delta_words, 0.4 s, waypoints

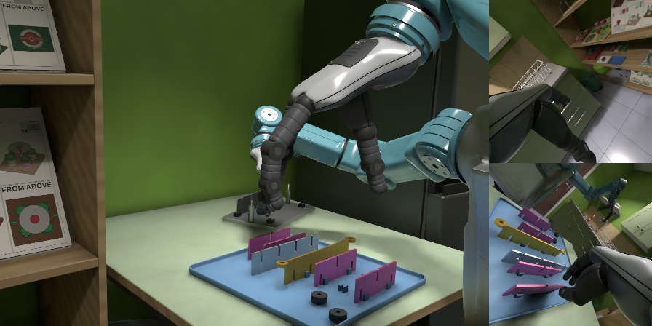R 51 298 1076, -14 96 -23, 6 -22 -97, 14, tips 15 32 124, 21 61 125, 4 61 125. L 79 106 462, 0 100 0, 91 0 42, 96, tips 15 12 123, 21 -106 124, 4 -106 125. Base. Camera 400, 1 18 98, 100 -3 0

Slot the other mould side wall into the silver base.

R near 80 tipnear 1 ccw 29 tipleft 2 close 1t500501500i500500500m500500500 L right 0 tipaway 0 B500500500
